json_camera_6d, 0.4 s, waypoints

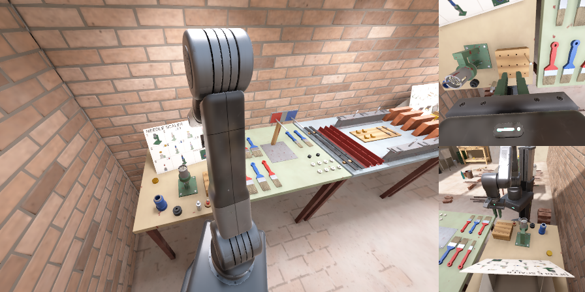R -32 41 766, 0 75 66, 97 -16 18, 18. Base. Camera 768, 0 -75 -66
{"arm": {"position": [-0.032, 0.041, 0.766], "rotation": [-0.244, -0.642, 0.727, 0.970, -0.165, 0.179], "gripper": 0.018}, "base": [0.000, 0.000, 0.000]}

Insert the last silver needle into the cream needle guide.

{"arm": {"position": [0.016, 0.054, 0.808], "rotation": [-0.243, -0.648, 0.722, 0.970, -0.171, 0.174], "gripper": 0.018}, "base": [0.000, 0.000, 0.000]}
